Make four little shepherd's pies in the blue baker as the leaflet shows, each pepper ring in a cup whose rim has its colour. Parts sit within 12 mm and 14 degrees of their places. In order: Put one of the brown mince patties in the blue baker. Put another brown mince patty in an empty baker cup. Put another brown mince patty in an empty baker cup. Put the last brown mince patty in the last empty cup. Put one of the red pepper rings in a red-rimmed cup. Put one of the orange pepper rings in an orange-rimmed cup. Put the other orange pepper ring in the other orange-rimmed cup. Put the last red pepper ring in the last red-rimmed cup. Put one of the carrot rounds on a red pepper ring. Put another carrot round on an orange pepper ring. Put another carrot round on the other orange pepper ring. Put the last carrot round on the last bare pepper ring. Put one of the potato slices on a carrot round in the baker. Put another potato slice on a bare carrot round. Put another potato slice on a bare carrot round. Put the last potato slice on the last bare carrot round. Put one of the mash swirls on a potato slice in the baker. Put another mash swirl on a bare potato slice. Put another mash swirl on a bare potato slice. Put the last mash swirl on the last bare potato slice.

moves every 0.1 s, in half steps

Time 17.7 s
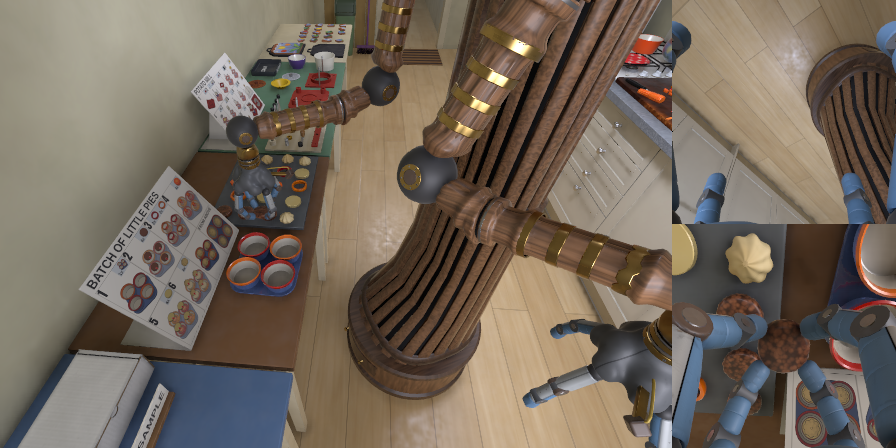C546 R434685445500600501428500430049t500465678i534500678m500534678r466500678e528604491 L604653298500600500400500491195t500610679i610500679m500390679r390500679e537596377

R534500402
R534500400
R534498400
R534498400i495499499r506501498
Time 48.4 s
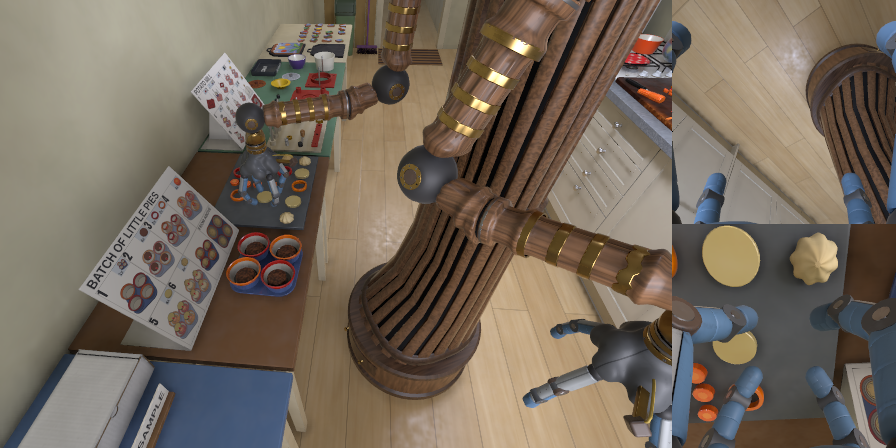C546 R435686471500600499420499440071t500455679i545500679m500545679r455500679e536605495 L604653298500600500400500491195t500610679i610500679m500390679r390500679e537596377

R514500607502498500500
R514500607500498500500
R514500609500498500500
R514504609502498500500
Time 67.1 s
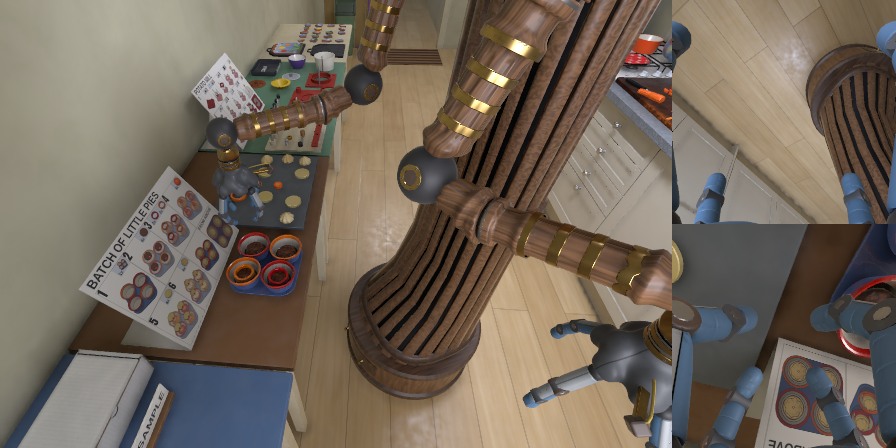C546 R418686450500600499449499414072t500454679i545500679m500546679r455500679e515602488 L604653298500600500400500491195t500610679i610500679m500390679r390500679e538596377

R474500599500516500500
R465500596502518500500
R461502593502518500500
R458506591502516500500
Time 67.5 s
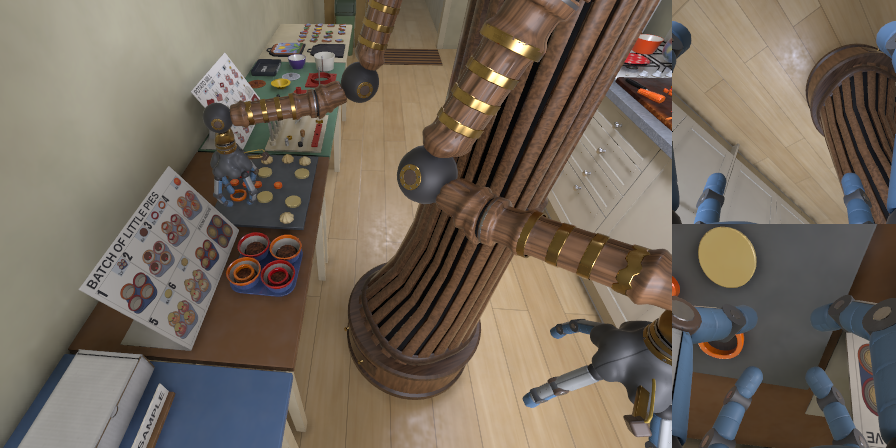C546 R410686471500600499438499421072t500454679i545500679m500546679r455500679e513601491 L604653298500600500400500491195t500610679i610500679m500390679r390500679e538596377

R461510587502516500500
R466512578500516502500
R473512562500514502500
R482510544502512502500
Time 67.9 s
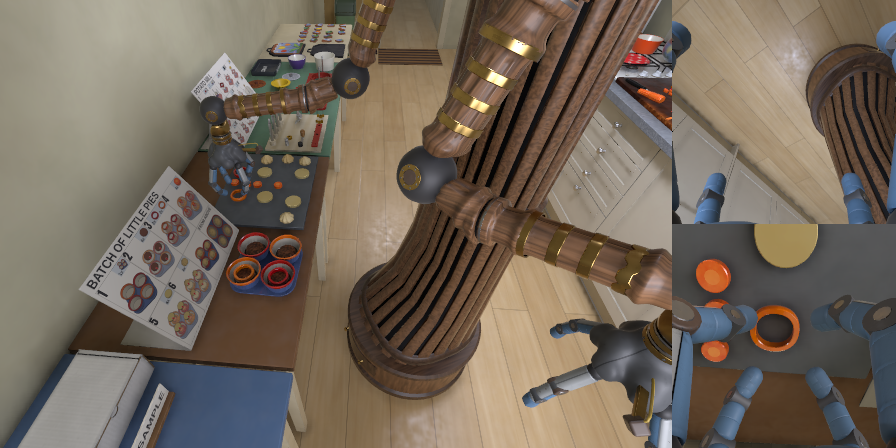C546 R403689487500600499430499429072t500454679i545500679m500546679r455500679e506600494 L603653298500600500400500491195t500610679i610500679m500390679r390500679e538596377

R492504524
R499500506
hold
R502498500500500500500
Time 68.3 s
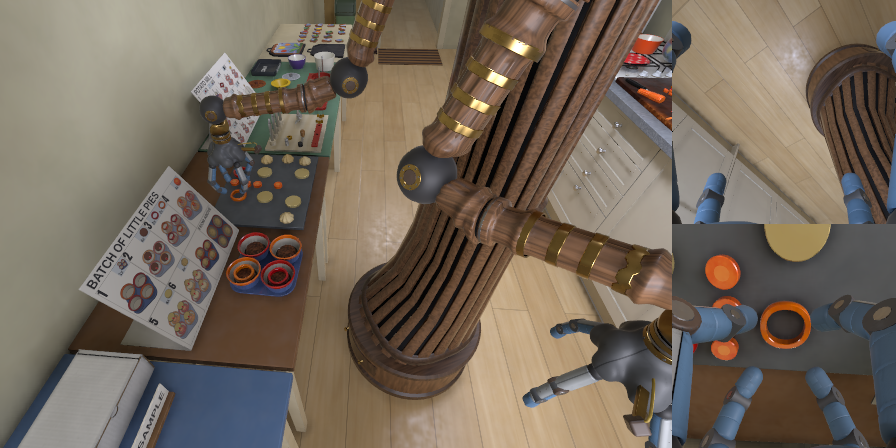C546 R402690488500600500429500430072t500454679i545500679m500546679r455500679e505599494 L604653298500600500400500491195t500610679i610500679m500390679r390500679e538596377

R502502500
R502518498
R500534498
R500540498
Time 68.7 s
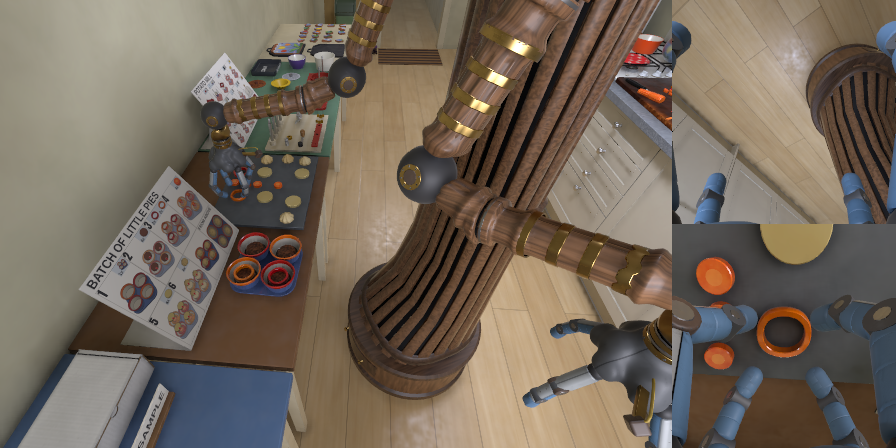C546 R402695488500600500429500430072t500454679i545500679m500546679r455500679e503599494 L604653298500600500400500491195t500610679i610500679m500390679r390500679e538596377

R502536500
R504526501
R502516502
hold
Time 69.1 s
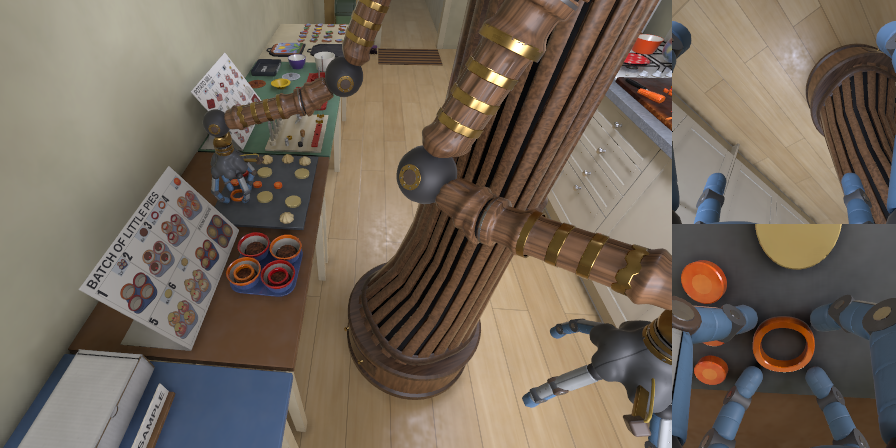C546 R402701488500600500429500430072t500454679i545500679m500546679r455500679e501598494 L603653298500600500400500491195t500610679i610500679m500390679r390500679e538596377

hold
Rr499500500
Rm501500500
Rt500503500i497500500m501497500r502500500
Rt500505500i495500500m500495500r505500500
Rm500495500
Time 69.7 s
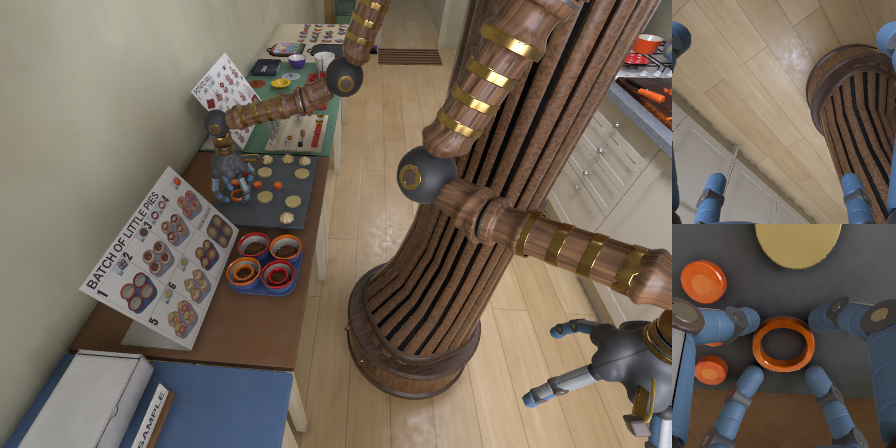C546 R402701488500600500429500430065t500458679i542500679m500543679r457500679e502598494 L603653298500600500400500491195t500610679i610500679m500390679r390500679e537596377

Rt500505500i495500500m500495500r505500500
Rt500505500i495500500m500495500r505500500
Rt500505500i495500500m500495500r505500500
Rt500505500i495500500m500495500r505500500
Rt500501499i498500499m500498499r502500499
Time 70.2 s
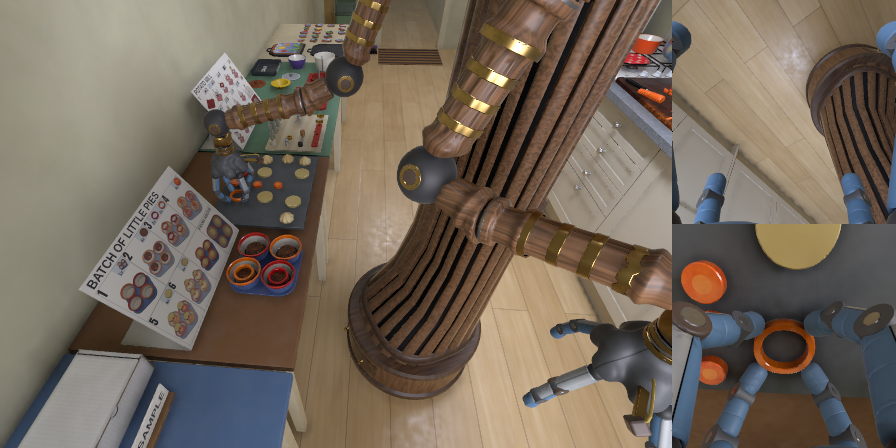C546 R402700488500600500429500430056t500463679i538500679m500538679r462500679e502598494 L604653298500600500400500491195t500610679i610500679m500390679r390500679e537596377

Rt500504498i494500497m500493497r506500497
Rt500505498i492500497m500492497r507500497
Rt500505498
R502488500i493500498
